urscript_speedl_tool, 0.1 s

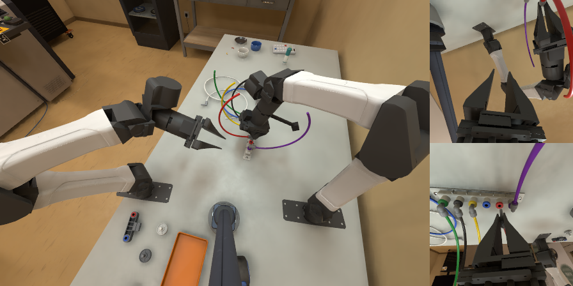R 152 516 355, -29 96 0, -1 -1 -100, 9. L 11 396 252, 91 32 -25, 39 -48 78, 28. Camera 599, -1 85 53, 100 1 0

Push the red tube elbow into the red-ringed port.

speedl(in_tool([0.009, -0.006, 0.021, -0.03, 0.06, 0.02]), a=5) # right
rq_move(255) # right
speedl(in_tool([0.000, 0.000, 0.000, 0.00, 0.00, 0.00]), a=5) # left
rq_move(160) # left
